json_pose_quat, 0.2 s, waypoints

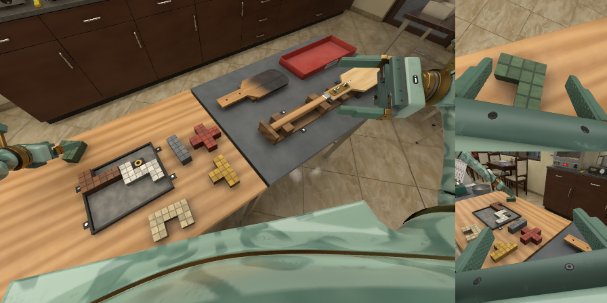R 366 -322 339, 42 90 -12, 89 -38 27, 110. L 562 503 72, 74 -14 -66, -18 -98 0, 102. Base. Camera 119 -13 575, 50 -10 -86, -20 -98 0
{"right": {"position": [0.366, -0.322, 0.339], "rotation": [0.278, -0.569, -0.485, -0.603], "gripper": 0.110}, "left": {"position": [0.562, 0.503, 0.072], "rotation": [0.038, 0.907, -0.083, 0.411], "gripper": 0.102}, "base": [0.000, 0.000, 0.000]}

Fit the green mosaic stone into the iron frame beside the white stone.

{"right": {"position": [0.367, -0.322, 0.339]}, "left": {"position": [0.575, 0.515, 0.070], "rotation": [0.046, 0.904, -0.112, 0.410]}}
